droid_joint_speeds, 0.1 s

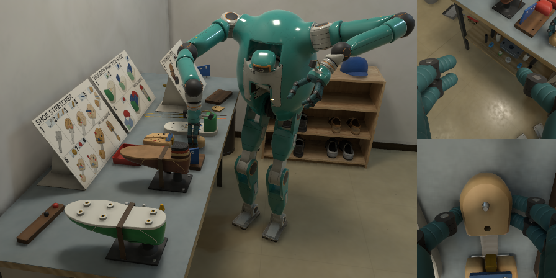R joints 80 28 -73 57 81 -80 22, 562 -94 34, 0 1 -100, 92 38 0, 48, tips 0 -33 145, 12 33 146, -12 32 146. L joints 94 107 -92 127 -92 27 -73, 472 306 275, 67 -37 -64, -49 -87 -1, 69, tips 0 44 145, 12 -42 147, -12 -42 147. Torso joints 487. Base. Camera 1766 738 834, -74 -47 -48, -53 85 0

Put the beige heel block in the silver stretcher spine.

[-0.04, -0.03, -0.01, -0.05, -0.02, 0.04, -0.02, 0.73, 0.000, 0.000, 0.000, 0.000, 0.000, 0.000, 0.000, 0.000, 0.000, 0.00, -0.01, 0.00, -0.01, 0.00, 0.00, 0.00, 0.45, 0.000, 0.000, 0.000, 0.000, 0.000, 0.000, 0.000, 0.000, 0.000, 0.000, 0.000, 0.000, 0.00]
